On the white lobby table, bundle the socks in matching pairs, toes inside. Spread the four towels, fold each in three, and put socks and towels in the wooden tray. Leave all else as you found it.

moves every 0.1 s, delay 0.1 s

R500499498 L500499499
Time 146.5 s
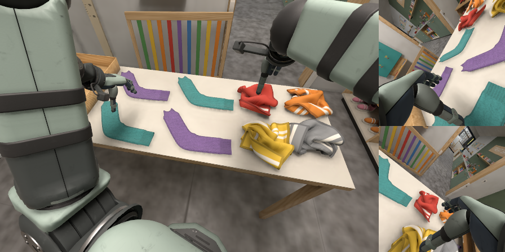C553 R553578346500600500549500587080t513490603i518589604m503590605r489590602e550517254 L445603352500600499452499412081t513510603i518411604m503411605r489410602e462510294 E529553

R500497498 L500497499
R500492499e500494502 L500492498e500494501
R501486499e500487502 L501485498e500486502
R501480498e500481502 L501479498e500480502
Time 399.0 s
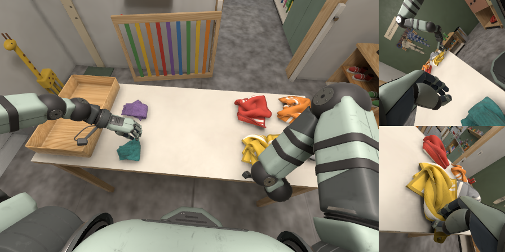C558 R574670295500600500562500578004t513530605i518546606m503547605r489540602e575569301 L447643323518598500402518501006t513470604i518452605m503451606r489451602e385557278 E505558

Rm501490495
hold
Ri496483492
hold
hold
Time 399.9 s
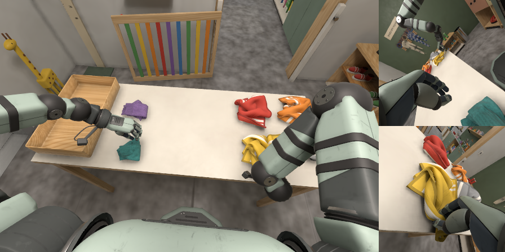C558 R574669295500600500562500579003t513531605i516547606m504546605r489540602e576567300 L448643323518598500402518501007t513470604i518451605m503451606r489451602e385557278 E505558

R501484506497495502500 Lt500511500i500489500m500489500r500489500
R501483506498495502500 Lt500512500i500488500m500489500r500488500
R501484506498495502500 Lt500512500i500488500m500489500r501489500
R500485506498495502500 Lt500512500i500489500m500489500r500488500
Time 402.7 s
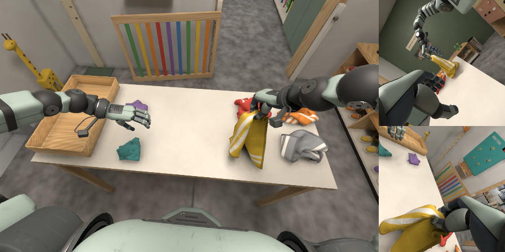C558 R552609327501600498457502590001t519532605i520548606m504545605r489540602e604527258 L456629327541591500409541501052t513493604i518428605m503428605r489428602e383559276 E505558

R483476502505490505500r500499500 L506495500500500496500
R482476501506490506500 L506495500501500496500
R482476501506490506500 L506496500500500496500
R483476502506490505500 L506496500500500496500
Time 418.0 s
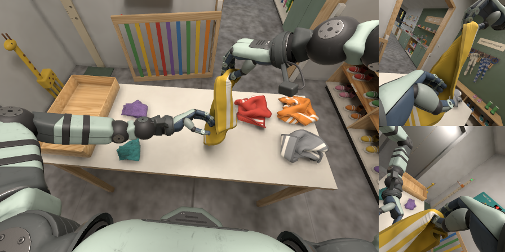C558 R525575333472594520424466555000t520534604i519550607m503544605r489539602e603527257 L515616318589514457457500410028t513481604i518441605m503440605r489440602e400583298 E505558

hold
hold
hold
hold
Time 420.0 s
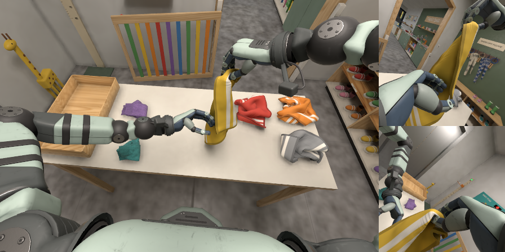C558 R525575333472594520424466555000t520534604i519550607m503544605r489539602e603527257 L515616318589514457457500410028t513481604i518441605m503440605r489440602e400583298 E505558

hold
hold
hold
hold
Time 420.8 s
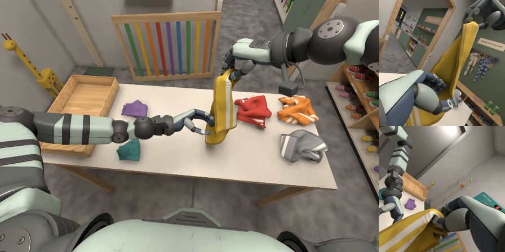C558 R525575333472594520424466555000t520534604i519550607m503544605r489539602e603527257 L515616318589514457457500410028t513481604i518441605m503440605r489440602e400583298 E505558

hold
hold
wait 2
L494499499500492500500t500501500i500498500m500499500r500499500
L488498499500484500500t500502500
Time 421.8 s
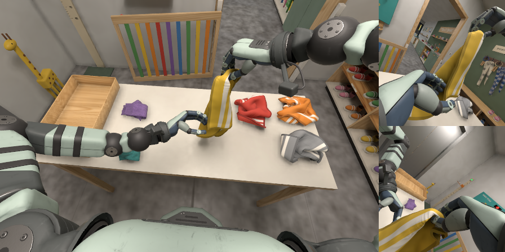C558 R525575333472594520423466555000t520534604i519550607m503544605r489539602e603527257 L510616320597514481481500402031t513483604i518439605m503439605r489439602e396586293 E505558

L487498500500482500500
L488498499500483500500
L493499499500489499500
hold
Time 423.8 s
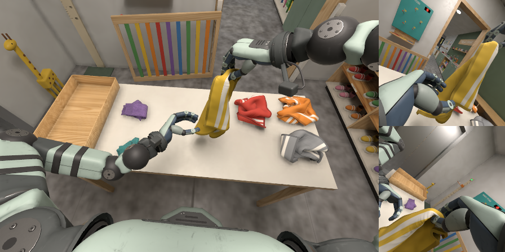C558 R525575333472594520424466555000t520534604i519550607m503544605r489539602e603527257 L504615321598514511511500401032t513483604i518439605m503438605r489438602e396594290 E505558

hold
hold
hold
hold
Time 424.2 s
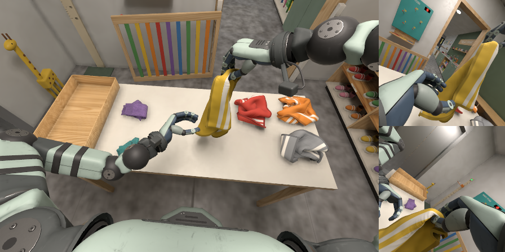C558 R525575333472594520424466555000t520534604i519550607m503544605r489539602e603527257 L504615321598514511511500401032t513483604i518439605m503438605r489438602e396594290 E505558

hold
hold
hold
hold
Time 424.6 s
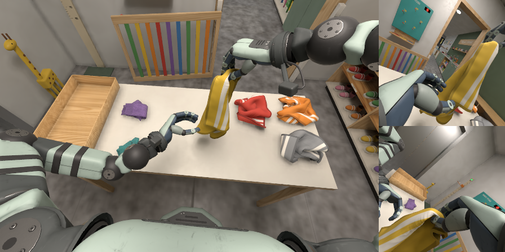C558 R525575333472594520424466555000t520534604i519550607m503544605r489539602e603527257 L504615321598514511511500401032t513483604i518439605m503438605r489438602e396594290 E505558

hold
hold
hold
hold
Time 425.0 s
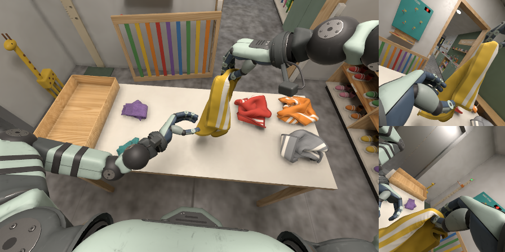C558 R525575333472594520424466555000t520534604i519550607m503544605r489539602e603527257 L504615321598514511511500401032t513483604i518439605m503438605r489438602e396594290 E505558

hold
hold
hold
hold
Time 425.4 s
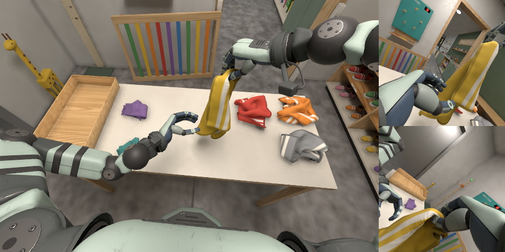C558 R525575333472594520424466555000t520534604i519550607m503544605r489539602e603527257 L504615321598514511511500401032t513483604i518439605m503438605r489438602e396594290 E505558

hold
hold
hold
hold
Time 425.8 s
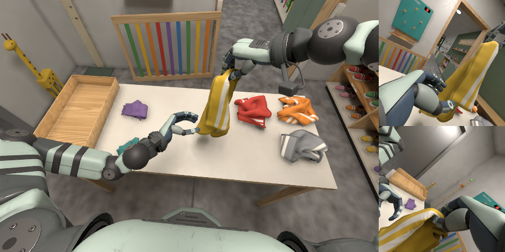C558 R525575333472594520424466555000t520534604i519550607m503544605r489539602e603527257 L504615321598514511511500401032t513483604i518439605m503438605r489438602e396594290 E505558

hold
hold
hold
hold
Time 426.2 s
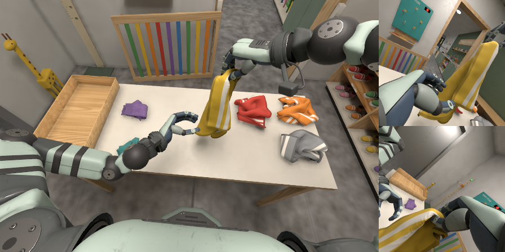C558 R525575333472594520424466555000t520534604i519550607m503544605r489539602e603527257 L504615321598514511511500401032t513483604i518439605m503438605r489438602e396594290 E505558

hold
hold
hold
hold
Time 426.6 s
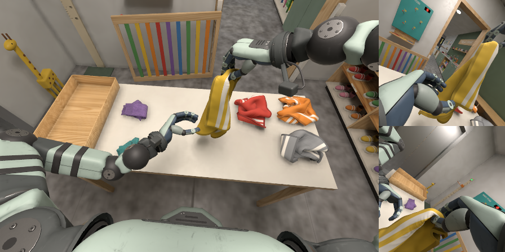C558 R525575333472594520424466555000t520534604i519550607m503544605r489539602e603527257 L504615321598514511511500401032t513483604i518439605m503438605r489438602e396594290 E505558

hold
hold
hold
hold
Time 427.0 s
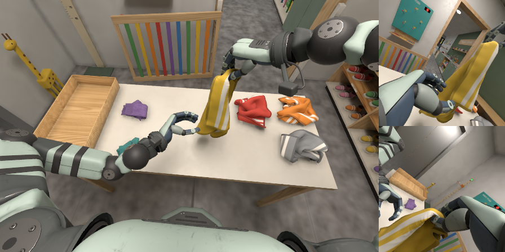C558 R525575333472594520424466555000t520534604i519550607m503544605r489539602e603527257 L504615321598514511511500401032t513483604i518439605m503438605r489438602e396594290 E505558

hold
hold
hold
hold
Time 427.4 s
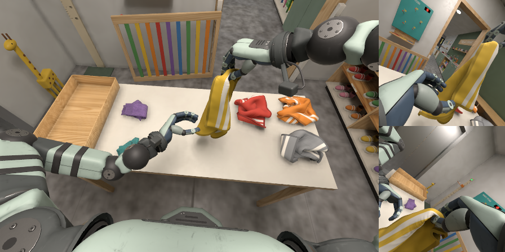C558 R525575333472594520424466555000t520534604i519550607m503544605r489539602e603527257 L504615321598514511511500401032t513483604i518439605m503438605r489438602e396594290 E505558

hold
hold
hold
hold
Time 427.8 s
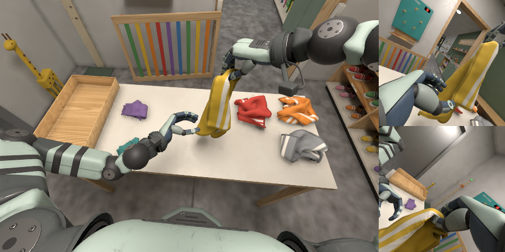C558 R525575333472594520424466555000t520534604i519550607m503544605r489539602e603527257 L504615321598514511511500401032t513483604i518439605m503438605r489438602e396594290 E505558

hold
hold
hold
hold
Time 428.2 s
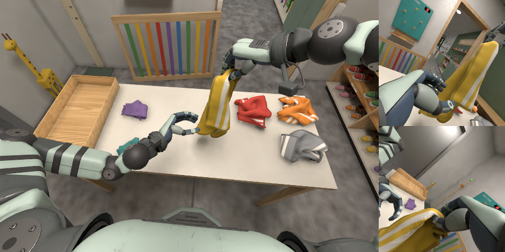C558 R525575333472594520424466555000t520534604i519550607m503544605r489539602e603527257 L504615321598514511511500401032t513483604i518439605m503438605r489438602e396594290 E505558

hold
hold
L506501500
L512503502
L515504503
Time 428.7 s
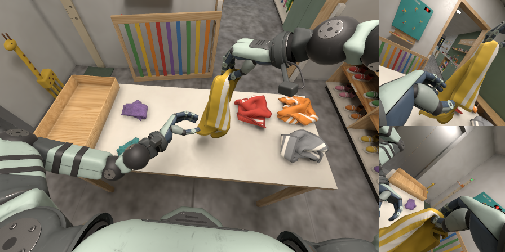C558 R525575333472594520423466555000t520534604i519550607m503544605r489539602e603527258 L505616321598514511511500401032t513483604i518439605m503438605r489438602e397595291 E505558

L515503503
L513502500
L510501497
L509501496
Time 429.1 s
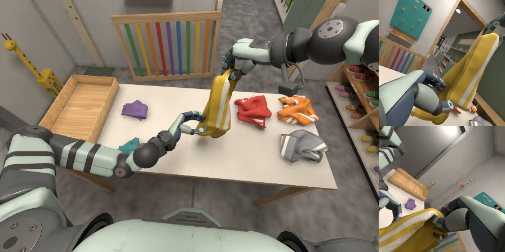C558 R525575333472594520424466555000t520534604i519550607m503544605r489539602e603527257 L511617322598514511511500401032t513483604i518439605m503438605r489438602e402598295 E505558

L509501495
L510500493
L510499491
L506499493
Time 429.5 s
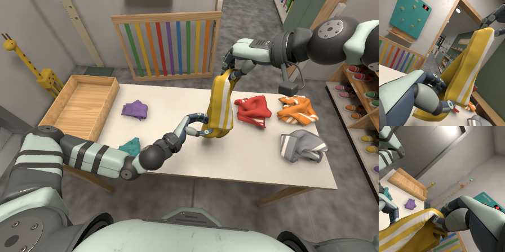C558 R525575333472594520424466555000t520534604i519550607m503544605r489539602e603527257 L515618320598514511511500401032t513483604i518439605m503438605r489438602e408602297 E505558

hold
hold
hold
hold
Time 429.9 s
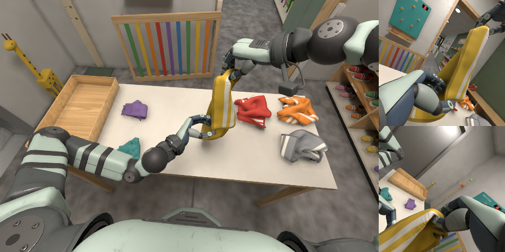C558 R525575333472594520424466555000t520534604i519550607m503544605r489539602e603527257 L516618319598514511511500401032t513483604i518439605m503438605r489438602e409603297 E505558

hold
L500500498
hold
hold
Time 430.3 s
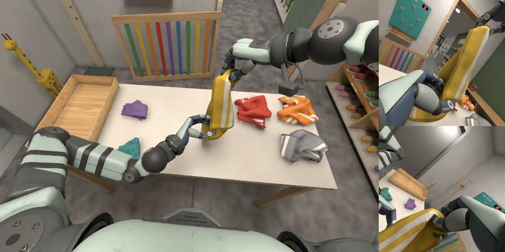C558 R525575333472594520424466555000t520534604i519550607m503544605r489539602e603527257 L516618319598514511511500401032t513483604i518439605m503438605r489438602e409603297 E505558

hold
hold
hold
hold
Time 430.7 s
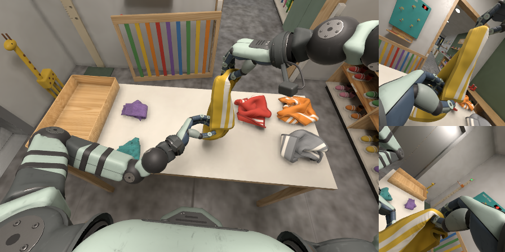C558 R525575333472594520424466555000t520534604i519550607m503544605r489539602e603527257 L516618319598514511511500401032t513483604i518439605m503438605r489438602e409603297 E505558

hold
hold
hold
hold
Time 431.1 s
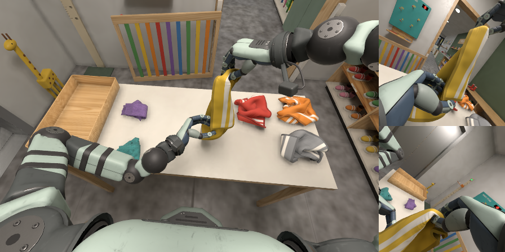C558 R525575333472594520424466555000t520534604i519550607m503544605r489539602e603527257 L516618319598514511511500401032t513483604i518439605m503438605r489438602e409603297 E505558

hold
hold
hold
hold
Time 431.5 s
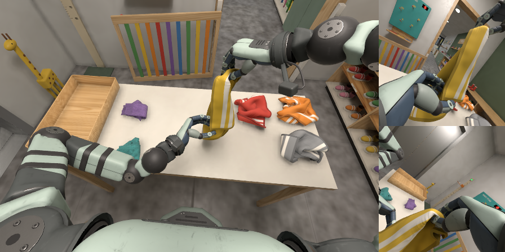C558 R525575333472594520424466555000t520534604i519550607m503544605r489539602e603527257 L516618319598514511511500401032t513483604i518439605m503438605r489438602e409603297 E505558

hold
hold
hold
hold
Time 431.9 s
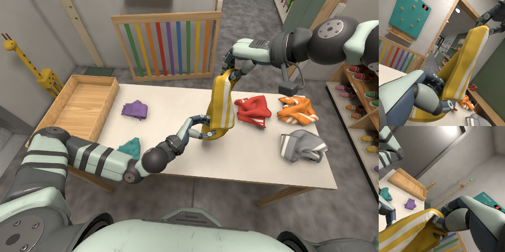C558 R525575333472594520424466555000t520534604i519550607m503544605r489539602e603527257 L516618319598514511511500401032t513483604i518439605m503438605r489438602e409603297 E505558

hold
hold
hold
hold
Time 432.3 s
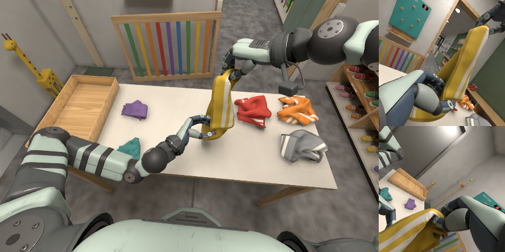C558 R525575333472594520424466555000t520534604i519550607m503544605r489539602e603527257 L516618319598514511511500401032t513483604i518439605m503438605r489438602e409603297 E505558

hold
hold
hold
hold
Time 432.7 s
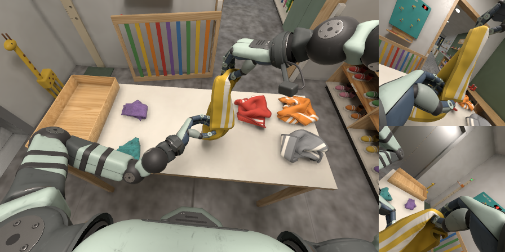C558 R525575333472594520424466555000t520534604i519550607m503544605r489539602e603527257 L516618319598514511511500401032t513483604i518439605m503438605r489438602e409603297 E505558

hold
hold
hold
hold
hold
